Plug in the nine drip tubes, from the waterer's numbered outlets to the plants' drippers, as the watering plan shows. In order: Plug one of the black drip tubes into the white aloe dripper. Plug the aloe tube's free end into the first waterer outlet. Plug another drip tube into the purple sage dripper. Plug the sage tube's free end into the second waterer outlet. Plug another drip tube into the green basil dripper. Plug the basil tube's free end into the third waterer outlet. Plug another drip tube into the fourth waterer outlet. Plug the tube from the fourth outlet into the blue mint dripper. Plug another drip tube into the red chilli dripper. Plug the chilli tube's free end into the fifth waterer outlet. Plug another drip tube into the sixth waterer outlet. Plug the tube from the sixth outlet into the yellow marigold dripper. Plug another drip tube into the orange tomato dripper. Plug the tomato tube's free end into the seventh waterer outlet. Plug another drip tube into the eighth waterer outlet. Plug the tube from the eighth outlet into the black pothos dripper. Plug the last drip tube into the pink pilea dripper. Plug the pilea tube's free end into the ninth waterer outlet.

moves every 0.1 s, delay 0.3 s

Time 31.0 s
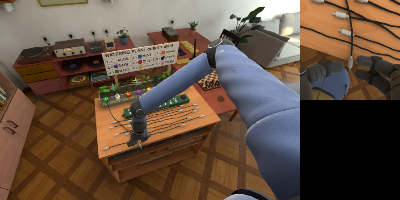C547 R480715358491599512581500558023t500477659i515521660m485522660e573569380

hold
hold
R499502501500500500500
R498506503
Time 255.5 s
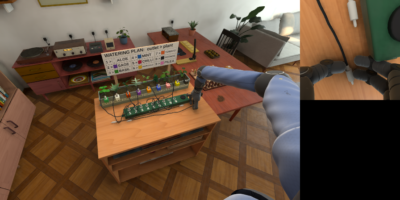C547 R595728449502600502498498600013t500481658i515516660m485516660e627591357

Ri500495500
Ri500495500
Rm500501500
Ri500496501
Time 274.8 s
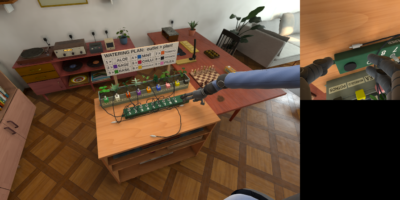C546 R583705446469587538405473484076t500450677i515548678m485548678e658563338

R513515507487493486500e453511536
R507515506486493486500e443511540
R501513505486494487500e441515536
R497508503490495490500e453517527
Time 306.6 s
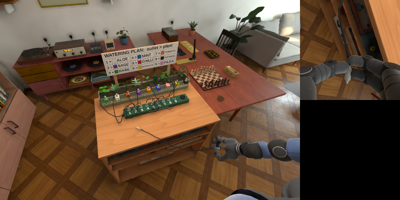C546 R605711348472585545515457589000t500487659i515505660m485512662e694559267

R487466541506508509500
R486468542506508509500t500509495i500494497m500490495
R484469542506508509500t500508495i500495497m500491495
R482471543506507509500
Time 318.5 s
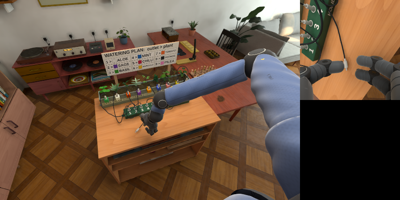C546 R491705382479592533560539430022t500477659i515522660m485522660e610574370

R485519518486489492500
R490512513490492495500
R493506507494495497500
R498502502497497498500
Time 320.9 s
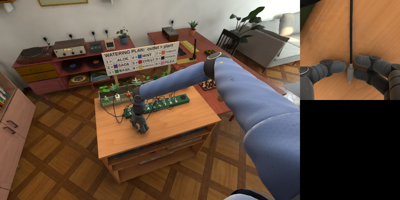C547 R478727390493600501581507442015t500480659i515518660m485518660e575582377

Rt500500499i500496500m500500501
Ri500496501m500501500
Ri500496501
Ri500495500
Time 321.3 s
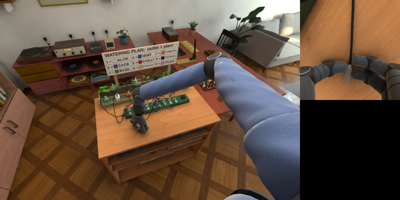C546 R478728390493600502581507442006t500484659i515512660m485513660e575582377

Ri500495500
Ri500495500
Rt500506498i500497498m500495498
R499499499t500512494i500494495m500491495
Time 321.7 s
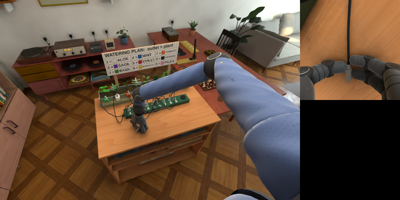C547 R478727390493600502581507442005t500483658i515507660m485514660e575582377

R499496499t500516491i500490493m500487493
R499492499t500515491
R499487499t500511494i500492496m500490496
R500486499t500508496i500495497m500493497
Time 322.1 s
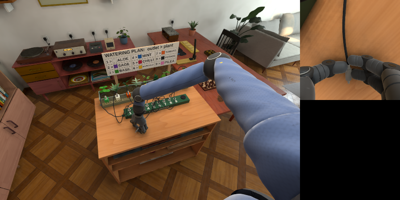C547 R478728390493600502581507442001t500485658i515504659m485512660e575582377

R500490499t500506497i500496498m500494498e502494501
Re499496501
R499498499
hold
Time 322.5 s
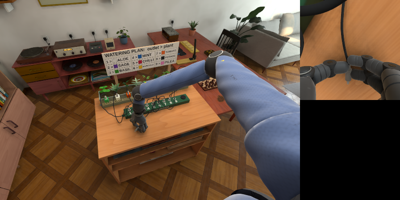C547 R478723390492600502581507442000t500486658i515504659m485512659e576580378

hold
hold
R503497497
R509494494500501501500
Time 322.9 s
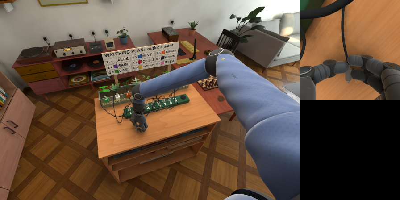C547 R478723390493600502581507442000t500486658i515504660m485512660e576578378

R519490490502503502500
R528486487506505504500
R537482490509508506500
R543479496511510509500t500508496i500495497m500492497
R544479504512511510500e577495474
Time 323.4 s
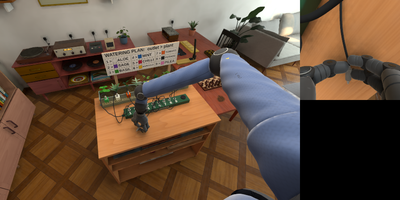C547 R483720388491600503580509441000t500486658i515504660m485512660e582577377

R543480510512512511500t500509495i500493496m500491496e575496469
R541481515512512512500t500511494i500492495m500490495e572498464
R540481517512511512500t500512492i500491494m500489494
R540481518511511512500t500514492i500490494m500487494
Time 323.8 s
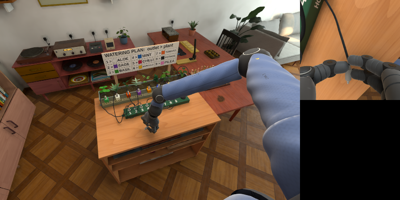C546 R499712387481596520569527433000t500486658i515504660m485512660e610574370

R540481519511510513500t500515490i500488493m500486493
R540481521512510514500e560505449
R539482521512510515500t500515491i500489493e554505449
R539482522511509516500t500513492i500491494m500489494e546505451
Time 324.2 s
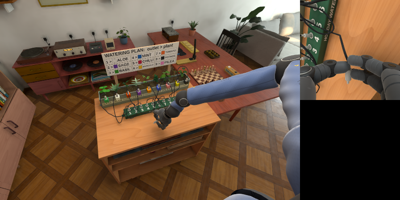C546 R517705395471587539551549429000t500486658i515504660m485512660e638574354

R539482522511509516500t500511494i500493496m500491496
R539481522511508516500t500508496i500494497m500492497
R538482521511508516500t500506497i500496498m500494498
R530487517511507517500t500504498i500498499m500496499
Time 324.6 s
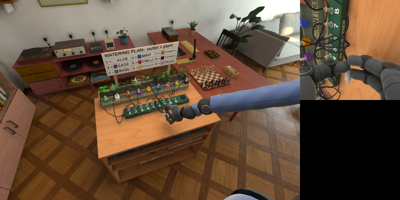C546 R534697405462573557529568432000t500486659i515503660m485511660e660575334

R519492511509508519500e509514482
R509496506498514525500i500497498e503514490
R501498501485520533500e502510493
R498499499478523537500
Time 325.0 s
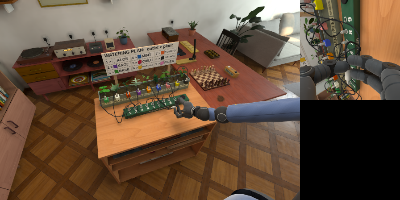C546 R549689415455554571504580441000t500486659i515504661m485512661e671578319

R498499499477524538500
R498499499477524538500e501506496
R499499499477523538500
R499498499476523538500
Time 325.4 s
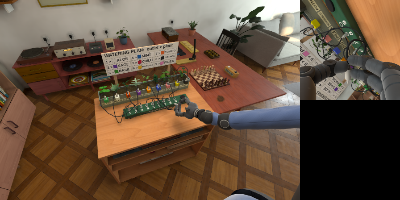C546 R552688416453546575455560434000t500485660i515505661m485512661e673582315

R499498499476523538500
R499499498476523537500e502504495
R499499499476523537500
R499498499476523538500
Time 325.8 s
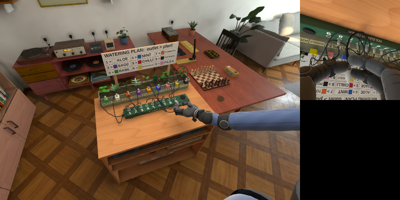C546 R552688416453546575415500447000t500485660i515505661m485512661e674585313

R500498499476523538500e501505495
R500499499476524537500
R499498499477524537500
R498499498477523538500e501505496
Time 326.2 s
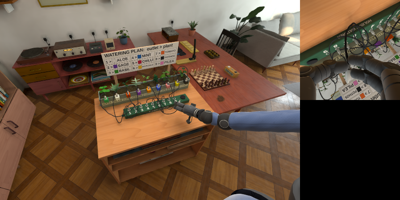C546 R552688416452546575421440487000t500485660i515505661m485512661e674587310

R499498499476523538500
R499498499476523538500
R499499499476523538500
R499498499476523538500e501503496
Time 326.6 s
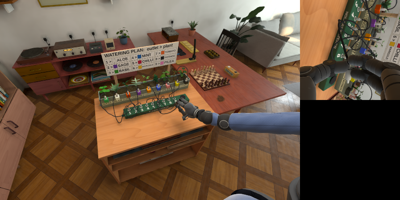C546 R552688416452545575469411534000t500485660i515504661m485512661e675589308

R499498499479521533500
R499499499488512519500
hold
hold
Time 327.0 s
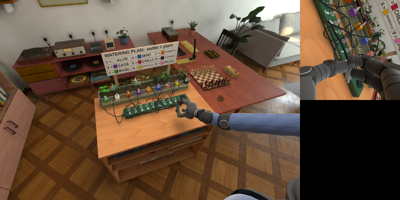C546 R552688416452546575533430564000t500485660i515504661m485512661e675591306

hold
hold
R503501506501503507500
R507505514501507515500
R513511526502508519500
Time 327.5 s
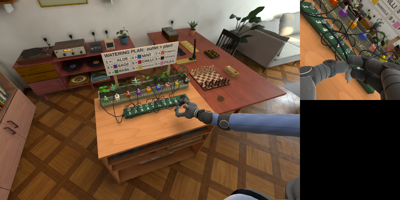C546 R552688416452545575551444566000t500485660i515504661m485512661e675591306

R518514536502507519500e487523507
R520516540502506519500e484525510
R520515541502506519500e481528511
R518515540502505519500e477533511
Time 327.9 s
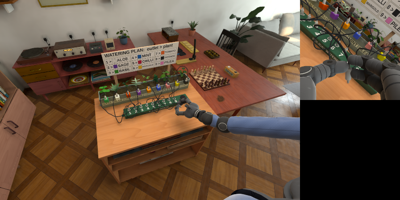C546 R555691423451536579564454561000t500485660i515504661m485512661e673597306

R515514542502504519500e473537512
R508516543502504519500e466542515
R500515542502504519500e460544517
R493510532502503514500
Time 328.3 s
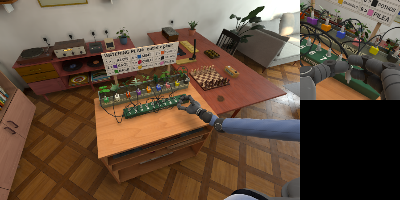C546 R563697441448520583579473555000t500485660i515504661m485512661e666608310

R490505521501502509500
R485502514
R481501510
R479499506
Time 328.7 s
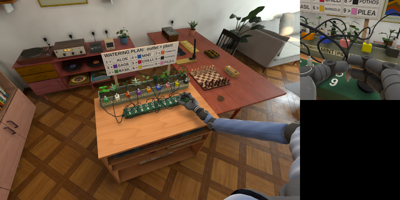C546 R565703458448505585585493552000t500486659i515504661m485511661e652623316

R482499502500501500500t500505497m500495497
R486499499i500496497
R491499498t500506496e494502504
R496498499i500495497m500494497
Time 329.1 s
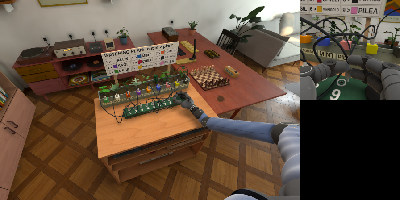C546 R558704463449502586586496551000t500486659i515504661m485511661e645628319

Rt500507496
hold
Rt500508495i500494496m500493496
hold
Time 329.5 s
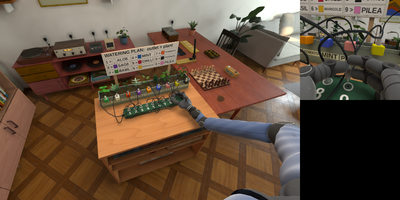C546 R554705463449502586586497551000t500486659i515504661m485511661e643629320

hold
R499498498
R499497498
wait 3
R502497497
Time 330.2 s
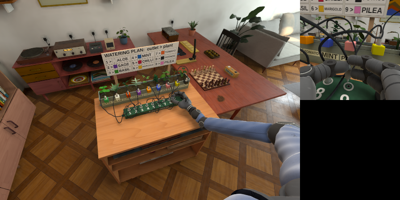C546 R554705463449502586586497551000t500486659i515504660m485511661e644629320

R504496494
R504498494
R501500496
R499502499
R499503499
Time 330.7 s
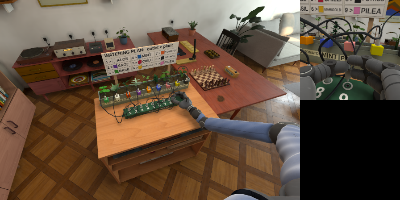C546 R555704462449503586586497551000t500486659i515504660m485511661e645629319

R499503499
R500503499
R500503500499500500500
R500503500497500499500
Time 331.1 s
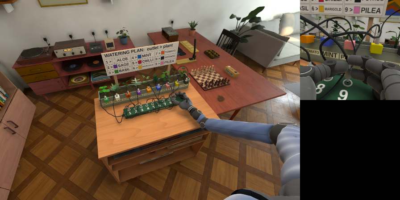C546 R556706461449502586586497551000t500486659i515504660m485511661e644629319

R499504500496500499500
R500506499496500499500t500509495i500493496m500492496
R500508499t500511493i500492495m500491495e497507496
R500507498t500512492i500491494m500489494e496510494
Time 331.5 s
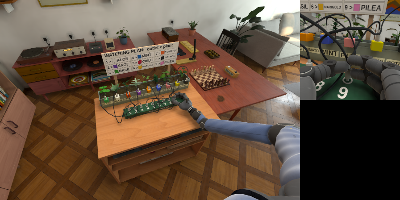C546 R556707462449504586586497551000t500486659i515504660m485511661e644630319

R500508497t500514491i500490493m500488493e496509496
Rt500515490i500489493m500487493
Rt500517489i500488492m500486492
R500504497
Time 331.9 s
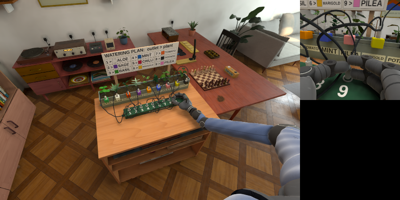C546 R556709463449507586586499551000t500486659i515503660m485511661e644631319

hold
Ri500488492m500485492
hold
R500502497t500511492i500496495m500491494
